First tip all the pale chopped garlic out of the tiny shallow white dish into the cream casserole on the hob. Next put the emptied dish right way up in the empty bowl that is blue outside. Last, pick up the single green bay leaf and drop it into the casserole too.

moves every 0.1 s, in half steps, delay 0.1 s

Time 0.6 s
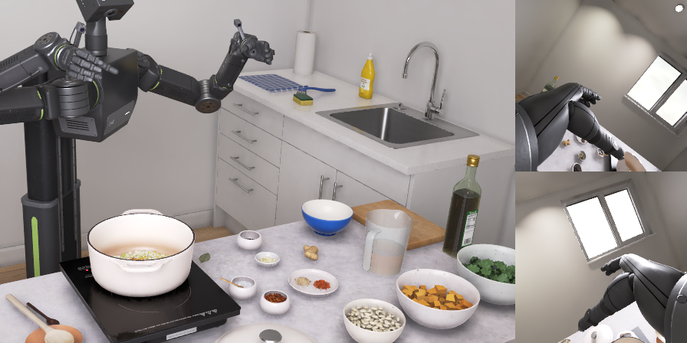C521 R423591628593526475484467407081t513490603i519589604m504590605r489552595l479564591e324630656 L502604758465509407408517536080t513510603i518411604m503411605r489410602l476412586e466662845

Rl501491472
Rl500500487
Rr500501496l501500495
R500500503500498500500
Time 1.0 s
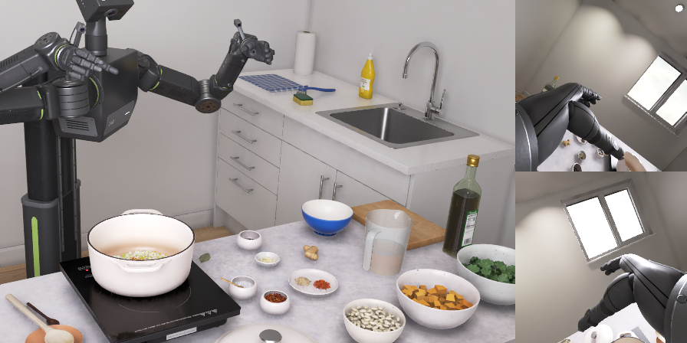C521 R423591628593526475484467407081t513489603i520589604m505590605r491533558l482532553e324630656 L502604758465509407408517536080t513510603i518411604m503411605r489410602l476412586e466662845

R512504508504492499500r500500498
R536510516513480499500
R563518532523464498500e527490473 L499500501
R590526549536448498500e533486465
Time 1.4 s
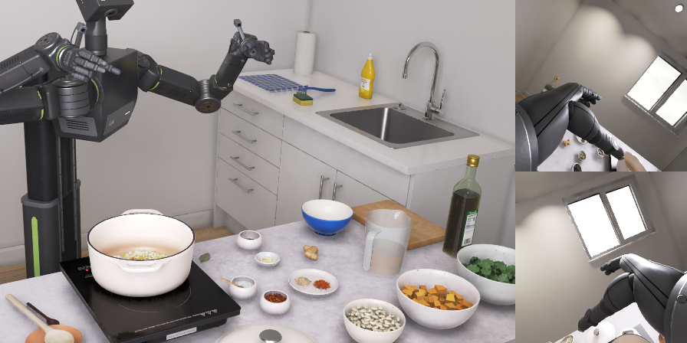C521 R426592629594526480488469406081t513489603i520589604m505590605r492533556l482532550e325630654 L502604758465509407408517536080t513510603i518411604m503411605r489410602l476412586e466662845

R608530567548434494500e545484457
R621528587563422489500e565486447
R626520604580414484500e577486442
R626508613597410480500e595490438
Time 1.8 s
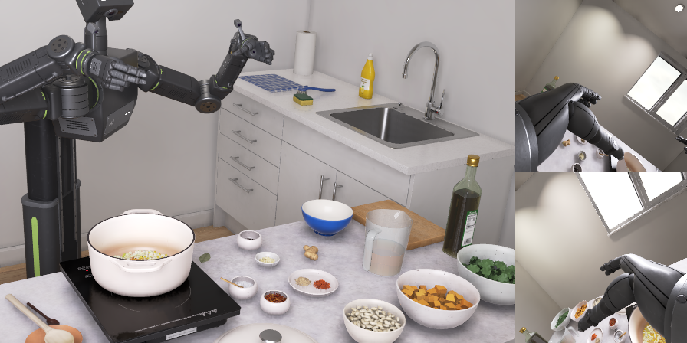C521 R444597640595523520522494403081t513489603i520589604m505590605r492533556l482532550e332628647 L502604758465509407408517536080t513510603i518411604m503411605r489410602l476412586e466662845

R622492608616414476500e607494439
R619478587633422474500e621502443
R623472553651438477500e632508449
R634482508665456483500
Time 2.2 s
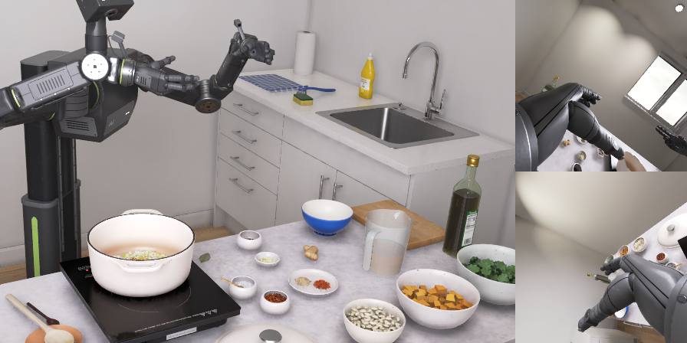C521 R465595659572481567568541439081t513489603i520589604m505590605r492533556l482532550e350626636 L502604758465509407408517536080t513510603i518411604m503411605r489410602l476412586e466662845

R651510464677476494500
R665558429682496508500
R675618410684514525500e652550495
R673682409685528541500e651560509
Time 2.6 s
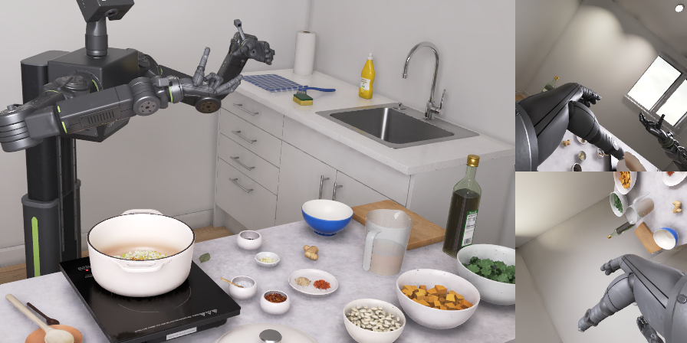C521 R489593655557422527579561511081t513489603i520589604m505590605r492533556l482532550e375630629 L502604758465509407408517536080t513510603i518411604m503411605r489410602l476412586e466662846

R660732423686536554500e647566523
R637754455690542558500e641568537
R607756493693546555500e633568549
R572746532687552555500
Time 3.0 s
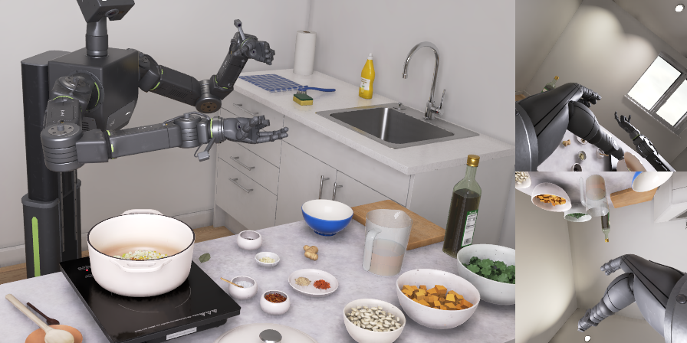C521 R518628638569458441572539557081t513489603i520589604m505590605r492533556l482532550e399641632 L502604758465509407408517536080t513510603i518411604m503411605r489410602l476412586e466662846

R538722557670554554500
R508690568645550553500
R485652564618542550500 L496498501
R474618558594534545500
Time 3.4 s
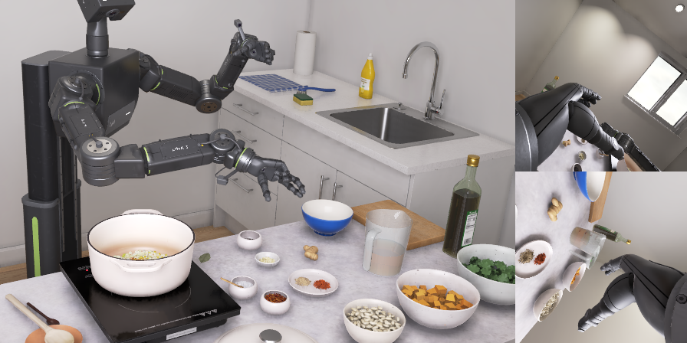C521 R527670643545552428585501553081t513489603i520589604m505590605r492533556l482532550e417651641 L502604759465509407408517536080t513510603i518411604m503411605r489410602l476412586e466662846

R471586548574526538500
R474560540556518530500
R479538530540512521500
R485522519523506514500e508514512
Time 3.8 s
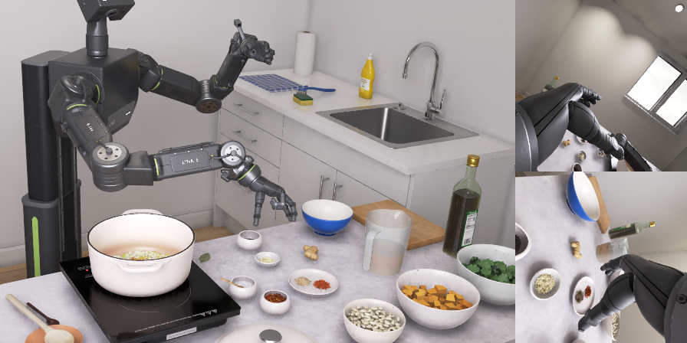C521 R523689653518589458593499537081t513489603i520589604m505590605r492533556l482532550e421656645 L502604758465509407408517536080t513510603i518411604m503411605r489410602l476412586e466662846

hold
hold
hold
R499498501
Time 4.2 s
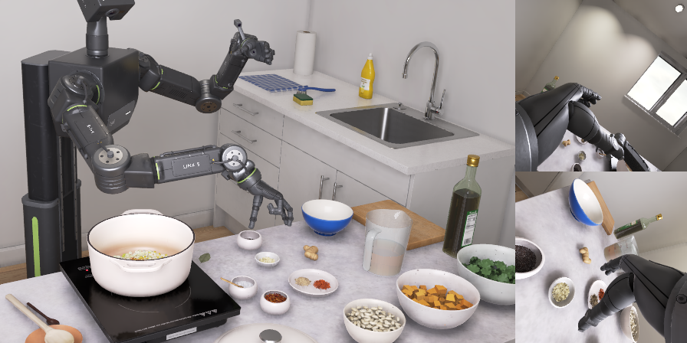C521 R521692656512594467594500535081t513489603i520589604m505590605r492533556l482532550e422657646 L502604758465509407408517536080t513510603i518411604m503411605r489410602l476412586e465662846

hold
hold
R497496503
hold
hold
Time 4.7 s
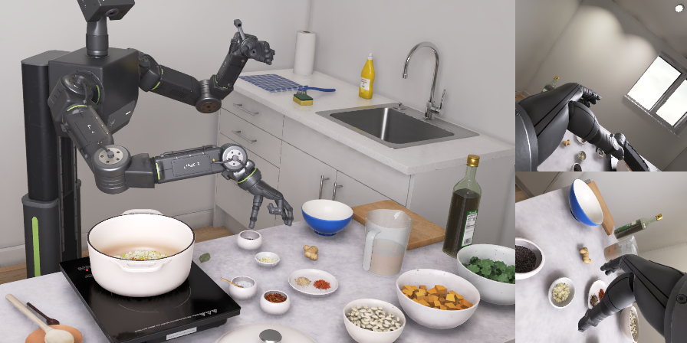C521 R521692656512594467594500535081t513489603i520589604m505590605r492533556l482532550e422657646 L502604758465509407408517536080t513510603i518411604m503411605r489410602l476412586e465662846

hold
R497514500
R497532500501502499500t500501500m500499500
R497558500
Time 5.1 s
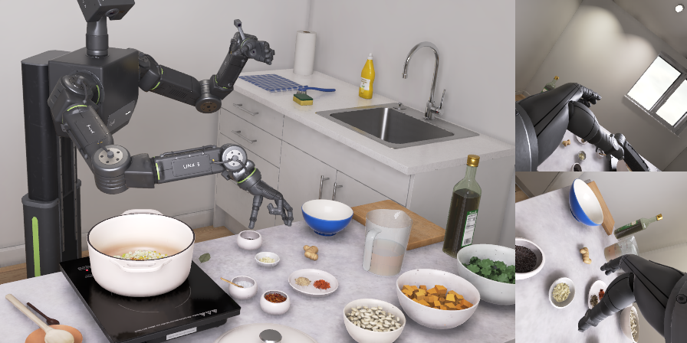C521 R521693656512594467594500535081t513489603i520589604m505590605r492533556l482532550e422657646 L502604758465509407408517536080t513510603i518411604m503411605r489410602l476412586e465662846

R497574500t500501501i500499501m500498500
R497582500
R496580498t500503501i500496501m500497500
R496570501t500506502i500499500m500499500
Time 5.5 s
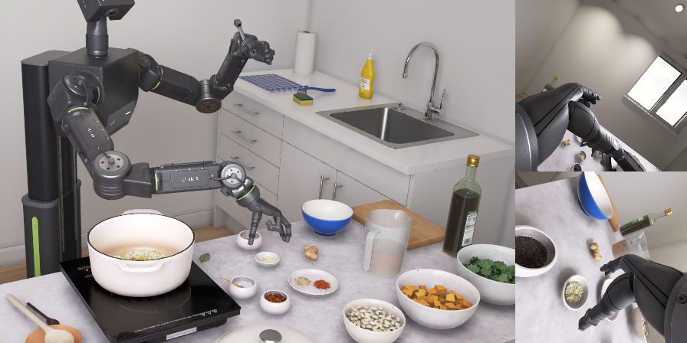C521 R521706656512594468594500534081t513491604i520587605m505588605r492533556l482532550e421662647 L502604758465509407408517536080t513510603i518411604m503411605r489410602l476412586e465662846

R497558500t500511502i500499500m500496500r500501498l500500498
R499542501t500502500m500499500r500501500l500501500
R497528500t500503500m500498500
R499514501t500506502i500501500m500496501r500500498l500500499
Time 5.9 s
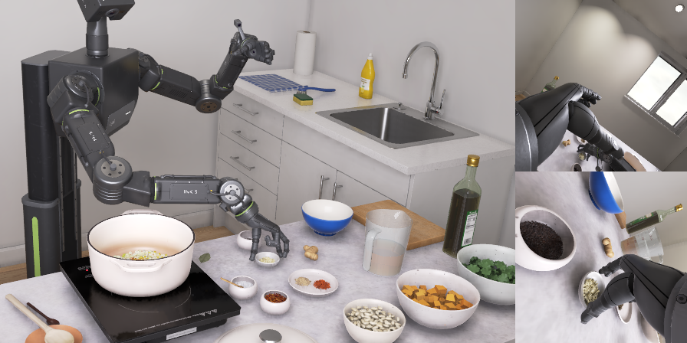C521 R521716656512594467594500534073t513497605i519581607m505585605r492534555l482533550e421666650 L502604758465509407408517536080t513510603i518411604m503411605r489410602l476412586e465662846

Rt500510502i500499500m500494500l501500498
hold
Rt500505500r500500498l501500498
Rt500504499i500497500m500498500r500500498l500500498
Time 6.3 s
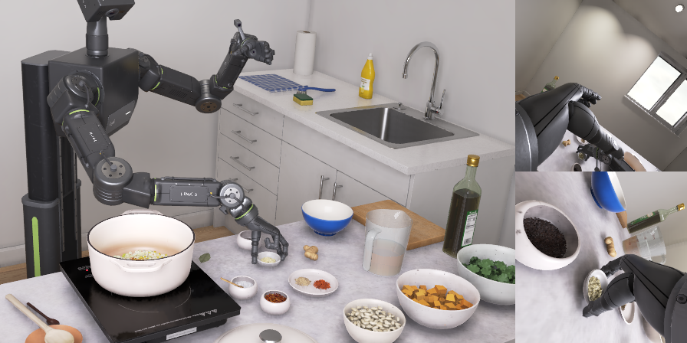C521 R521717656512594467594500534063t513505607i519581607m505580605r492534553l483533548e421667650 L502604758465509407408517536080t513510603i518411604m503411605r489410602l476412586e465662846

Ri500496500m500497500r500500498l500500498
Rt500504499i500496500m500496500r500500498l500500498
R497494500t500505499i500496500m500495500r500500498
R497478500t500506500i500496500r500500498l500501498
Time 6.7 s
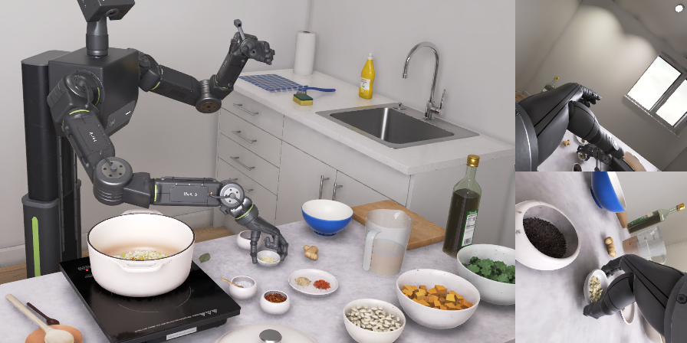C521 R521717656512594467594500534059t513506606i519578606m505578605r492534550l482533545e421667650 L502604758465509407408517536080t513510603i518411604m503411605r489410602l476412586e465662846

R497458500t500508500i500495500m500495500r500501498
R496436501m500494500
R496422501r500501499l500501499
R496424501t500509499
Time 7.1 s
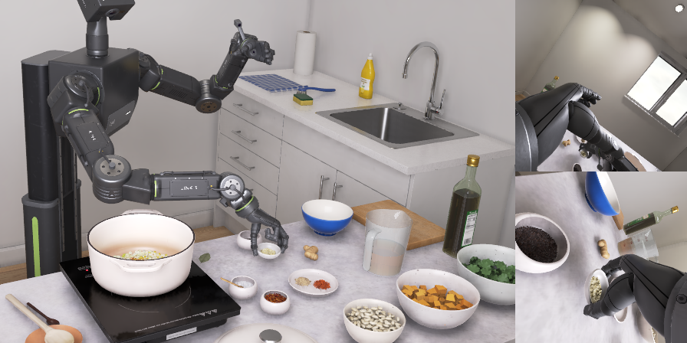C521 R521710656512594467594500534057t513507605i520576606m505576606r492535548l482534544e420665649 L502604758465509407408517536080t513510603i518411604m503411605r489410602l476412586e465662846

R499434501m500495499r500501499l500501499
R499458501i500496500m500494499
Rt500510499i500495499m500493499
hold
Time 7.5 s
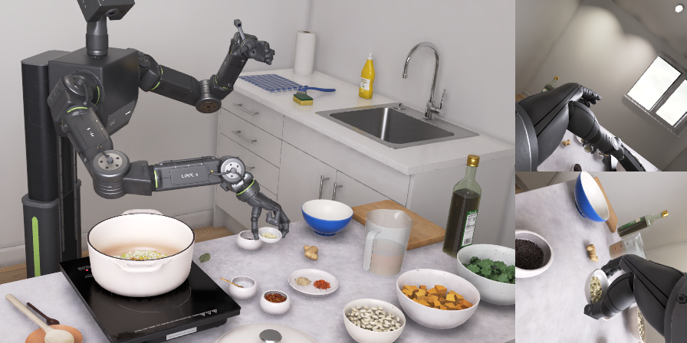C521 R521700656512594467594500534056t513507605i520575606m505576605r492535547l482535543e421661647 L502604758465509407408517536080t513510603i518411604m503411605r489410602l476412586e465662846

hold
hold
hold
hold
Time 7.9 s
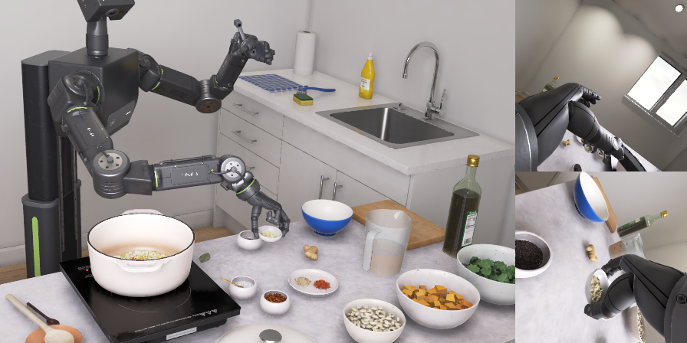C521 R521699656512594467594500534055t513508604i520574605m506576605r492535547l482535543e421661647 L502604758465509407408517536080t513510603i518411604m503411605r489410602l476412586e465662846

hold
R481484488501508499500
R462470475506518497500
R437452457510530496500e450478459
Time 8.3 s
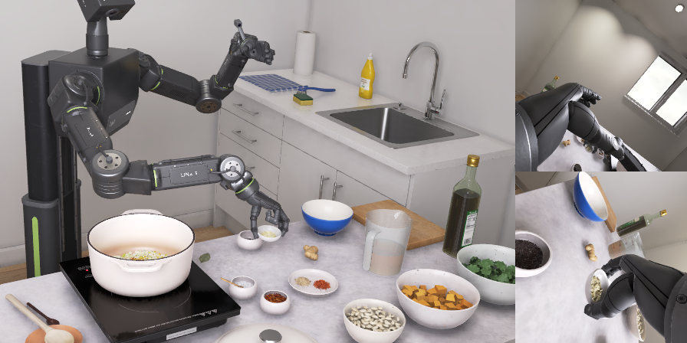C521 R519698655512594467595499532055t513508604i520574605m506576605r492535547l482535543e420661646 L502604758465509407408517536080t513510603i518411604m503411605r489410602l476412586e465662846

R421440448513538496500e436470453
R411432440514544498500
R408432437514546498500
R407434436514548498500
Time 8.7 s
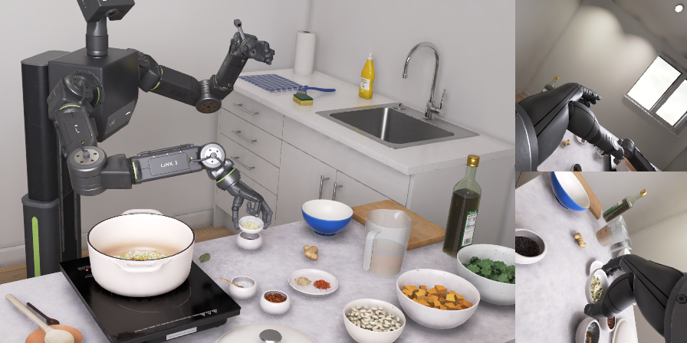C521 R506689646507596472599495510055t513508604i520574605m506576605r492535547l482535543e409656639 L502604758465509407408517536080t513510603i518411604m503411605r489410602l476412586e465662846

R406434434514548498500
R403434434517550498500
R402434433517550498500
R400440434517550498500
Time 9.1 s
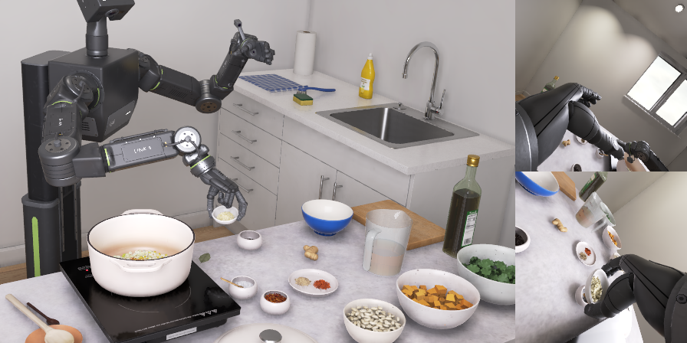C521 R490678635502598480598494481055t513508604i520574605m506576605r492535547l482535543e395649632 L502604758465509407408517536080t513510603i518411604m503411605r489410602l476412586e466662846

R399450432516552497500
R396464429516552497500
R393478426517554498500
R396488429519552497500
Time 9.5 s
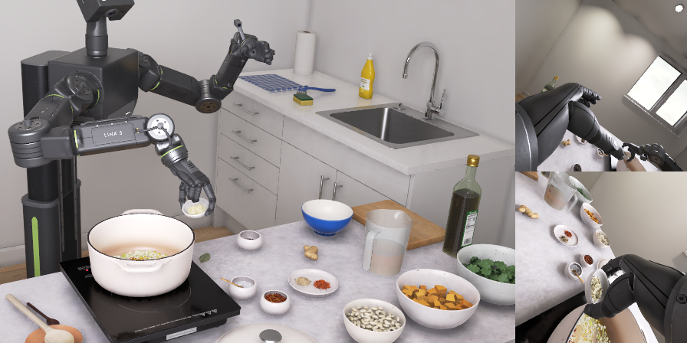C521 R472670624500599489587495452055t513508604i520574605m506576605r492535547l482535543e379638629 L502604758465509407408517536080t513510603i518411604m503411605r489410602l476412586e466662846

R401496435522548494500
R419498446528538486500
R436498458534528478500t500510500i500496501m500492499r499501500e431436525
R458494471538518468500e441456524
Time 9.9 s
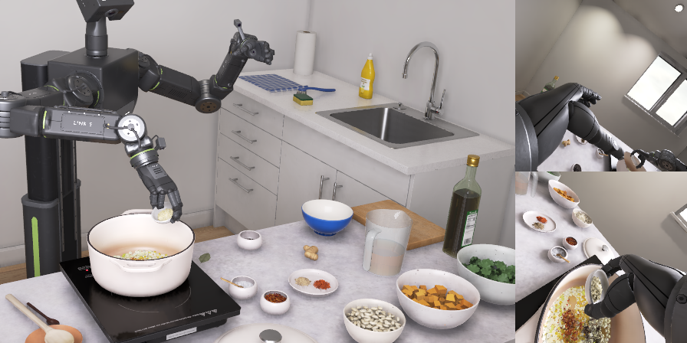C521 R457670614504600503571499430055t513508604i520574605m506576605r492536547l482535543e364623632 L502604758465509407408517536080t513510603i518411604m503411605r489410602l476412586e466662846

R471492480543508458500
R479492486545504451500
R484492488547502450500
R484490488545502451500
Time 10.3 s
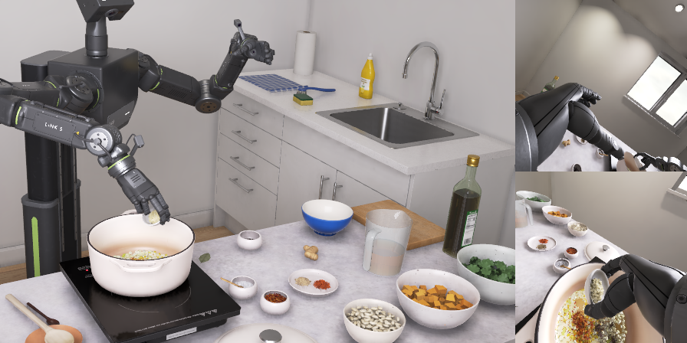C521 R453669611529592527568501426055t513508605i520574606m506575605r491536547l482535543e353616636 L502604758465509407408517536080t513510603i518411604m503411605r489410602l476412586e466662846

R485490486542502454500
R485492486538502455500
R488494489538500458500
R486496491536500459500t502511499i499496500
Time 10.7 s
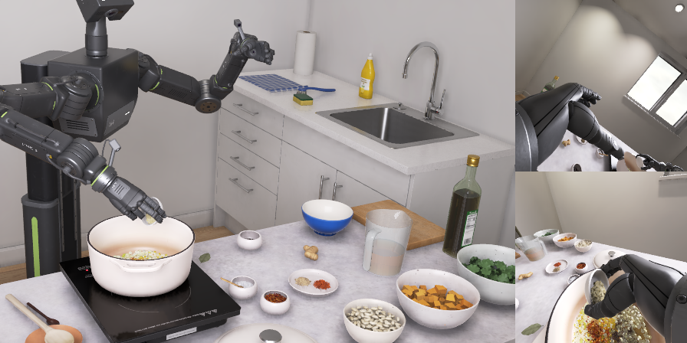C521 R451667609552571547567500426055t513508605i520574606m506575605r491536547l482535543e347620638 L502604758465509407408517536080t513510603i518411604m503411605r489410602l476412586e466662845

R488496492536500459500e483582505 Le500500500
R486496491536500459500e484588509
R486498494536500459500e492598510
R486500494536500462500e498598513
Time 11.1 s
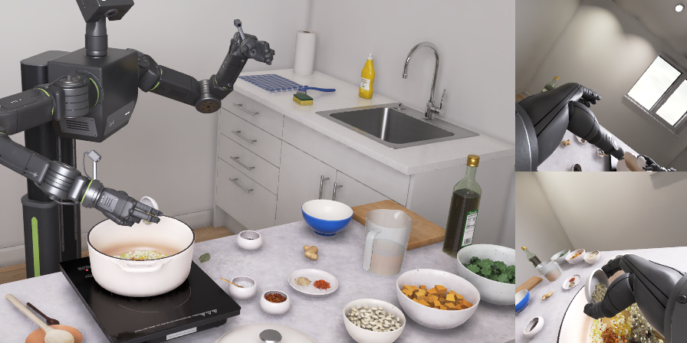C521 R449666607566546560567500426054t514508604i520574606m506575605r491536547l482535543e344634639 L502604758465509407408517536080t513510603i518411604m503411605r489410602l476412586e466662846

R488500492536500462500t499510500e503598516
R489498494536500462500e509598519
R489494494536500459500e516600523
R489484494535500461500e518596526
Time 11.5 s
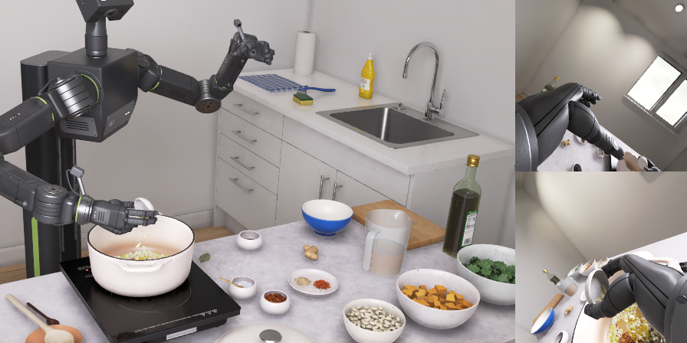C521 R448665606573516566567500426054t513508605i520574606m505575605r491536547l482535543e343650642 L502604758465509407408517536080t513510603i518411604m503411605r489410602l476412586e466662846

R489472494535500461500e524592530
R488460495534500464500e527584530
R488450495533500465500e531576529
R490452495529500469500e531566526
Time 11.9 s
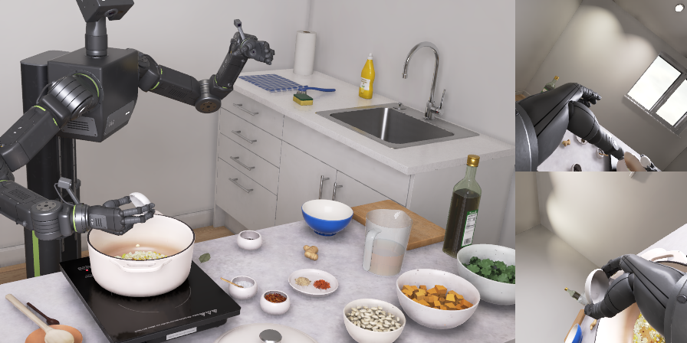C521 R446660604573485566567500426054t513508605i520574606m505575605r491536547l482535543e347666647 L502604758465509407408517536080t513510603i518411604m503411605r489410602l476412586e466662846

R492460497523500474500e530554521
R490478495515500484500e523538517
R489492494508500490500e515524511
R497492503e510512505
